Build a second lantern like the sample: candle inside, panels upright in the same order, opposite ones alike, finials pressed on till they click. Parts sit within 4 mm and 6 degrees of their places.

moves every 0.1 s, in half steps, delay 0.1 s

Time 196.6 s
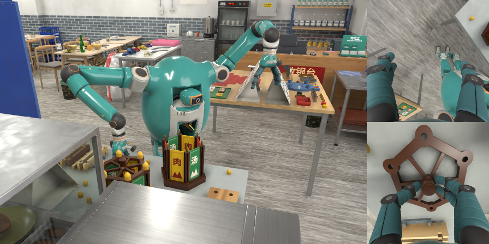C523 R429679539500600500467500406024t500479646i512520647m488520647e375577569 L601594597499600499408499461126t500575645i512426647m488426647e606537671

Rt500505500i500495500m500495500
Rt500505500i500495500m500495500
Rt500505500i500495500m500494500
Rt500500499i500495500m500499500
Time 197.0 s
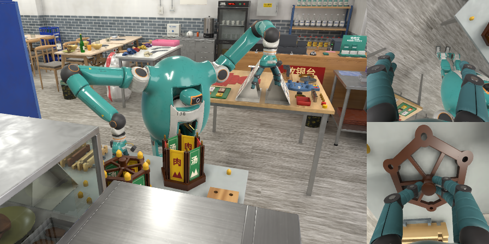C523 R429679539500600500467500406015t500483646i512515647m488516647e375577569 L601594597499600499408499461126t500575645i512426647m488426647e606537671

Rt500499500i500494500
Rt500508497i500495498m500493497
Rt500522491i500487494m500484494
Rt500527486i500484491m500480491
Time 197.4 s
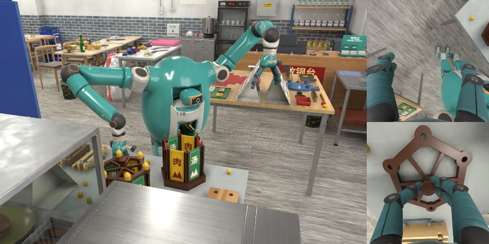C523 R429679539500600500467500406012t500484645i512512647m488515647e375577569 L601594597499600500408499461126t500575645i512426647m488426647e606537671

Rt500525487i500484492m500480491
R500494500m500479491
R500486500t500523488
R500478500
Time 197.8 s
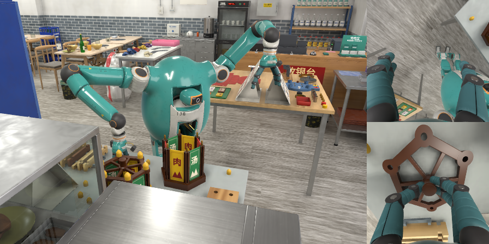C523 R429678539500600500466500406011t500486645i512512646m488515647e375576569 L601594597500600499408499461126t500575645i512426647m488426647e606537671

R500474500
R500474500t500525487i500482492m500478490
R500476500t500528485i500480490m500475489
R500484500t500530482i500477489m500473487
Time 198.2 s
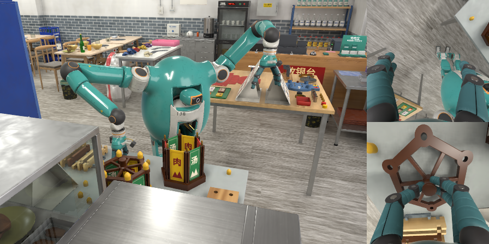C523 R429672539501600500467500406010t500486645i512512646m488515647e374574572 L601594597499600499408499461126t500575645i512426647m488426647e606537671

Rt500532481i500476488m500472486
Rt500531481
R500498500
hold
R502490499
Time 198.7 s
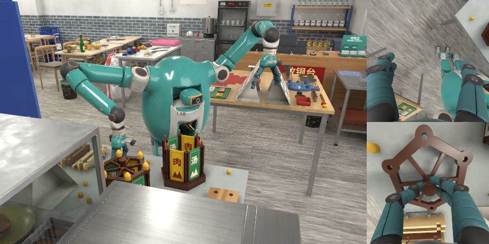C523 R429672539500600500467500406010t500487645i512512646m488515647e374573572 L601594597499600499408499461126t500575645i512426647m488426647e606537671

R502476499
R509454499
R518436498498502501500
R527422494
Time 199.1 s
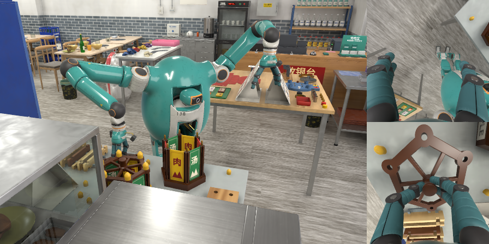C523 R431662539500600499466499406010t500487645i512512646m488515647e373571575 L601594597500600499408499461126t500575645i512426647m488426647e606537671

R538416491
R548414489
R557416488
R561418487501502502500e533494456
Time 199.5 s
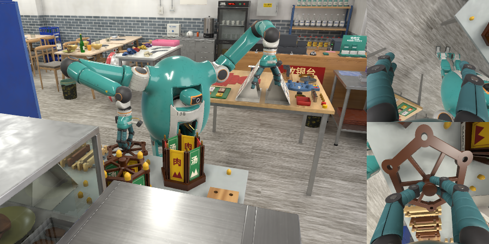C523 R440644537500600499466499406010t500487644i512512646m488515647e376569572 L601594597500600500408499461126t500575645i512426647m488426647e606537671

R565420485
R569422485
R570426486
R574434488500502500500
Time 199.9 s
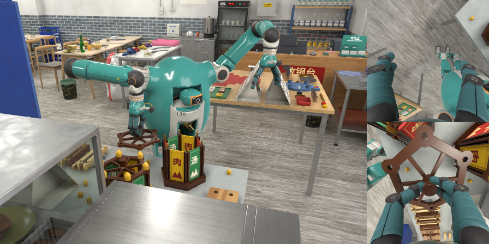C523 R455627534499600499465499406010t500487644i512511646m488515647e385567560 L601594597500600500408499461126t500575645i512426647m488426647e606537671

R580442490
R588458494498502501500
R595478498
R601492499
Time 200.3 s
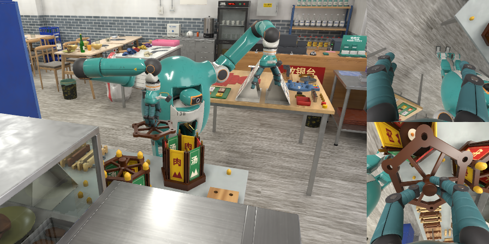C523 R474618532499600499463498407010t500487644i512511646m488515647e401565547 L601594597500600500408499461126t500575645i512426647m488426647e606537671

R602500501
R596504503499502498500e587496465
R584508503e580496475
R562514502
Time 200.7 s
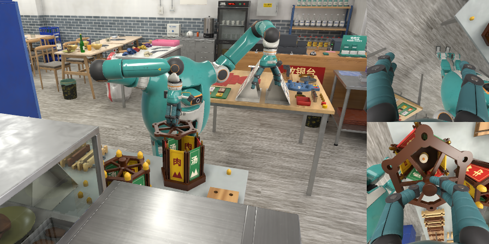C523 R495618532499600499463498407010t500487644i512511646m488515647e421565538 L602594597500600499408499461126t500575645i512426647m488426647e606537671

R534522501
R514518500
Rt500530482m500471485
R500502500
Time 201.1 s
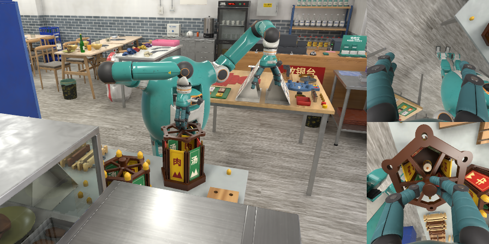C523 R500622532499600499463498407010t500487644i512511646m488515647e426566537 L601594597500600500408499461126t500575645i512426647m488426647e606537671

hold
R500500500498500501500
hold
hold
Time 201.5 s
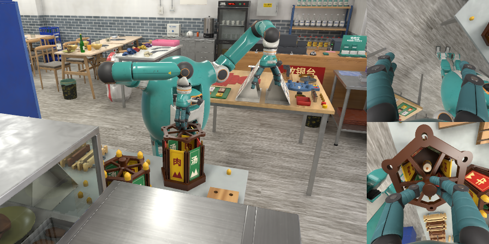C523 R500622532499600498462498407010t500487644i512511646m488515647e426566537 L601594597499600499408499461126t500575645i512426647m488426647e606537671

R499500503
R499504503
R501508502
R501510502
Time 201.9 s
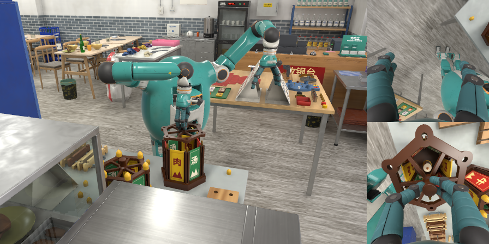C523 R500623533499600498462497407010t500487644i512511646m488515647e426567537 L601594597499600499408499461126t500575645i512426647m488426647e606537671

R501510502
R501510502
R501510502
R500510500
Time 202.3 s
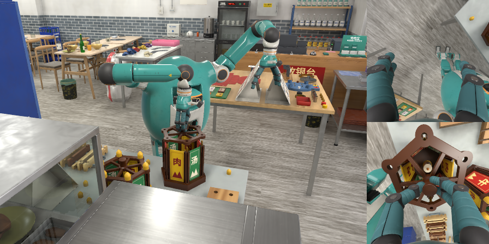C523 R500625533499600498463497407010t500487644i512511646m488515647e426568536 L601594597499600499408499461126t500575645i512426647m488426647e606537671

R500510500
R500510500
R500510500
R500510500
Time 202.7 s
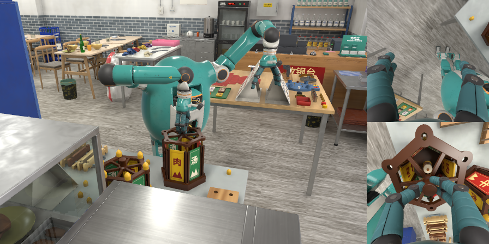C523 R500628533499600498463497407010t500487644i512511646m488515647e426569536 L601594597499600499408499461126t500575645i512426647m488426647e606537671

R498510501
R498510501
R500510500
R500510500
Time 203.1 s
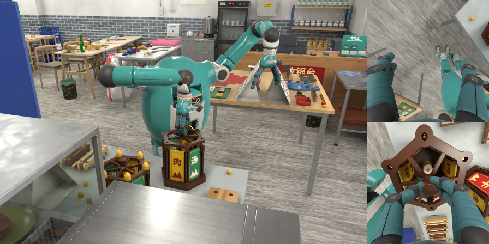C523 R500630533499600498463497407010t500487644i512511646m488515647e426570536 L601594597500600499408499461126t500575645i512426647m488426647e606537671

R500510500
R500510500
R500510500
R500510500
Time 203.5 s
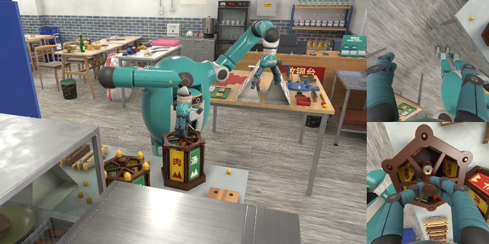C523 R500632533499600498463497407010t500487644i512511646m488515647e426571535 L601594597499600499408499461126t500575645i512426647m488426647e606537671

R500508500
R500508500
R500506500
R500504500
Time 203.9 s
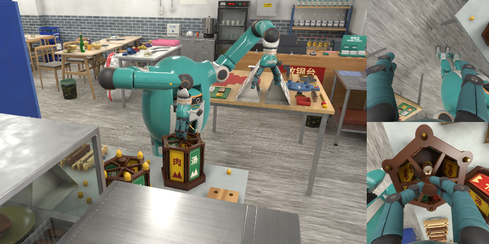C523 R500634533499600498463497407010t500487645i512511646m488515647e426572535 L601594597499600499408499461126t500575645i512426647m488426647e606537671

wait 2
Rt500516493i500488495m500484494
Rt500499500i500499500m500499500
Rt500499500i500501500m500501500
Rt500498500i500503500m500503500
Rt500498500i500504500m500503500
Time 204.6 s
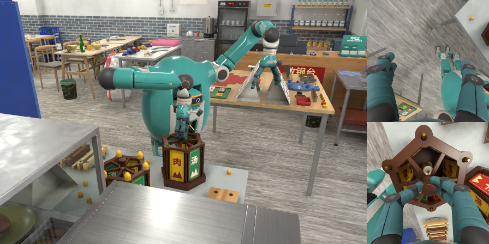C523 R500634533499600498463497407015t500484645i512513646m488518647e426572535 L601594597499600500408499461126t500575645i512426647m488426647e606537671

Rt500492500i500510500m500507500
Rt500486500i500517500m500513499
Rt500488500i500513500m500510499
Rt500493500
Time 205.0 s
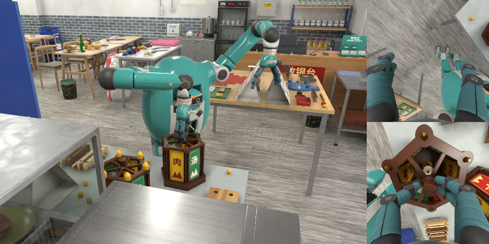C523 R500634533499600498463497407038t500472645i512527646m488528646e426572535 L601594597500600499408499461126t500575645i512426647m488426647e606537671

Ri500502500m500501500
R500494500
R500484500
R500472500
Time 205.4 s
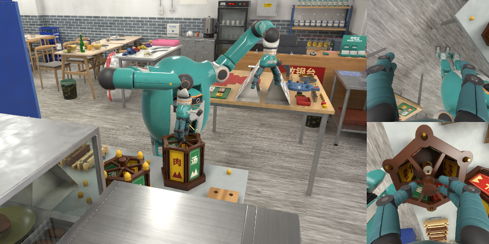C523 R500633533499600498463497407042t500470645i512529646m488529646e426572535 L601594597499600499408499461126t500575645i512426647m488426647e606537671

R500462500
R500462500
R500470500
R500482500
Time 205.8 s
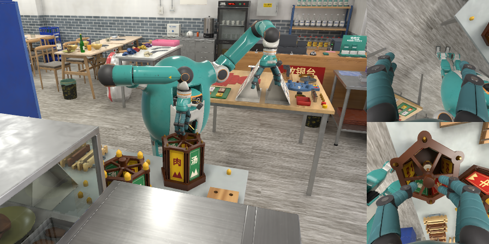C523 R500625533499600498463497407042t500470645i512529646m488529646e426569536 L601594597499600499408499461126t500575645i512426647m488426647e606537671

hold
hold
hold
R483498497500498500500t500504500i500496500m500495500
R464498493500494500500e463494510
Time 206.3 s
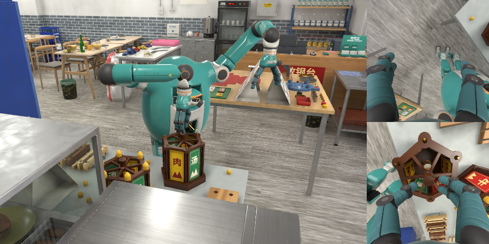C523 R500624533499600498463497407042t500470645i512529646m488529646e424568536 L602594597499600499408499461126t500575645i512426647m488426647e606537671

R439502488502490499500t500504500i500496500e440496519
R419510484502486499500t500507498i500495499m500495499
R407520483500486500500t500501500i500498500m500499500
R402530484501488502500t500507498i500495499m500494499
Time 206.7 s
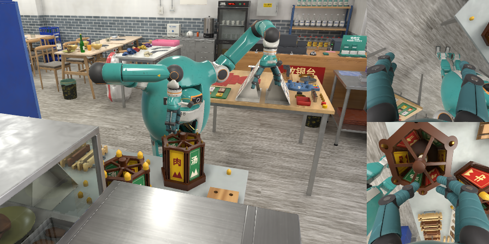C523 R485626530500600498471498404030t500476644i512524646m488523646e409569542 L601594597499600499408499461126t500575645i512426647m488426647e606537671

R401534482500490500500t500498501i500501501m500501501
R401536482500490500500i500501501
R401538485501488502500
R402540484502488499500m500502500
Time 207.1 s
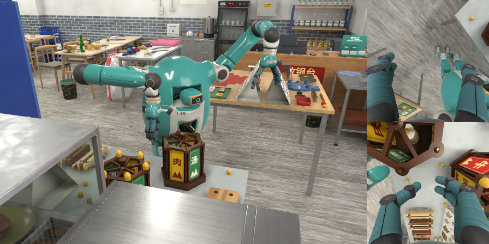C523 R463633527500600498479498402030t500476645i512523647m488523647e391571553 L601594597499600499408499461126t500575645i512426647m488426647e606537671

R404542483502488499500
R402544484500486500500
R405544485500486500500
R405544485500488500500
